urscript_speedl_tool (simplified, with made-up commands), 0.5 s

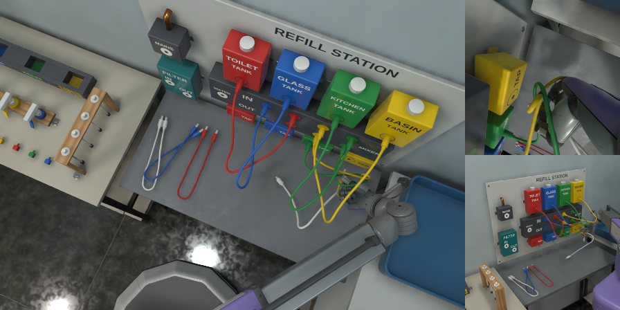R 310 1126 226, -70 23 67, 23 97 -10, 0, tips 15 36 105, 19 58 103, 7 33 70, -7 29 65, -17 31 57. Base. Camera 2017, -1 97 25, 100 1 0

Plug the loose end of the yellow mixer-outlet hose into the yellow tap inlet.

speedl(in_tool([-0.114, 0.023, -0.076, 0.00, 0.00, 0.00]), a=5)
rq_move(255)
set_thumb([0.000, 0.000, 0.000])
set_index([0.000, 0.000, 0.000])
set_middle([0.000, 0.000, 0.000])
set_ring([0.000, 0.000, 0.000])
set_little([0.000, 0.000, 0.000])
set_base([0.000, 0.000, 0.000])
